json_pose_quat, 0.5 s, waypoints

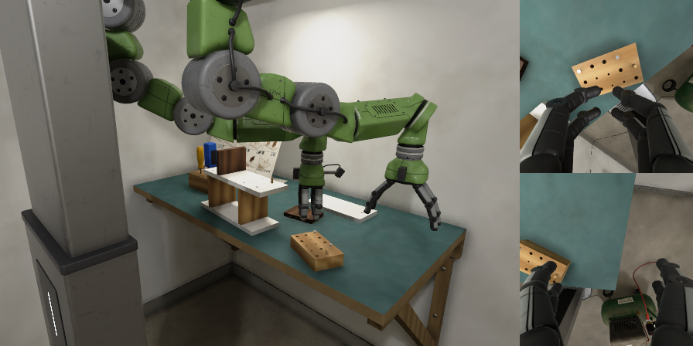R 528 -326 171, 0 0 -100, 14 -99 0, 126, tips 18 -79 144, 18 79 144, -18 79 143, -18 -79 144. L 447 -102 131, 0 1 -100, -70 -71 0, 16, tips 18 16 147, 18 -16 146, -18 -16 146, -18 16 147. Base. Camera -261 -629 503, 67 69 -28, 72 -70 0
{"right": {"position": [0.528, -0.326, 0.171], "rotation": [0.002, -0.998, -0.068, -0.002], "gripper": 0.126, "thumb": [0.018, -0.079, 0.144], "index": [0.018, 0.079, 0.144], "middle": [-0.018, 0.079, 0.143], "ring": [-0.018, -0.079, 0.144]}, "left": {"position": [0.447, -0.102, 0.131], "rotation": [0.003, -0.925, 0.380, 0.002], "gripper": 0.016, "thumb": [0.018, 0.016, 0.147], "index": [0.018, -0.016, 0.146], "middle": [-0.018, -0.016, 0.146], "ring": [-0.018, 0.016, 0.147]}, "base": [0.000, 0.000, 0.000]}

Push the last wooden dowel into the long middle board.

{"right": {"position": [0.527, -0.326, 0.171], "rotation": [0.003, -0.998, -0.068, -0.002], "thumb": [0.018, -0.079, 0.143]}, "left": {"position": [0.433, -0.159, 0.080], "rotation": [0.001, -0.792, 0.610, -0.002]}}
